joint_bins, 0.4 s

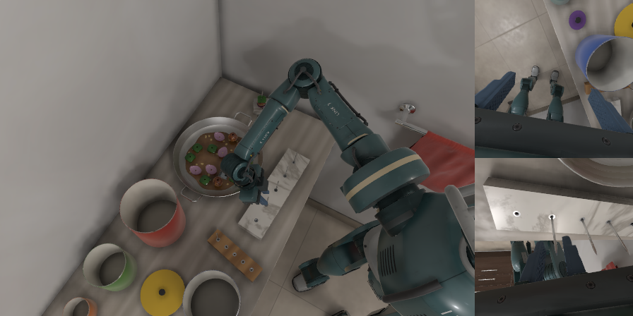R joints 39 93 -63 117 -76 83 -125, 238 -382 108, -37 25 -89, -57 -82 1, 26. L joints 98 9 -82 76 96 -101 69, 480 -11 302, 0 0 -100, 0 -100 0, 110. Torso joints 479. Base. Camera 474 -89 1083, -20 -41 -89, -91 42 1

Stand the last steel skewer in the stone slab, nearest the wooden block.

147 99 151 102 136 161 160 61 128 128 128 128 128 128 128 255 128 128 128 128
